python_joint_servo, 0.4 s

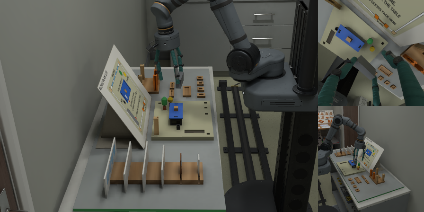R joints -47 70 19 106 -23 73 55, 441 -14 161, -12 1 -99, 98 -12 -12, 91. Torso joints 702. Base. Camera 334 1670 958, 9 -87 -48, -100 -8 -4
arm.servo_j([-0.821, 1.225, 0.332, 1.852, -0.397, 1.267, 0.959])
arm.gripper.move(0.091)
torso.move(0.702)
base.move(0.000, 0.000, 0.000)

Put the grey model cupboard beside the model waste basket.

arm.servo_j([-0.991, 1.142, 0.231, 2.031, -0.419, 1.159, 0.661])
arm.gripper.move(0.087)
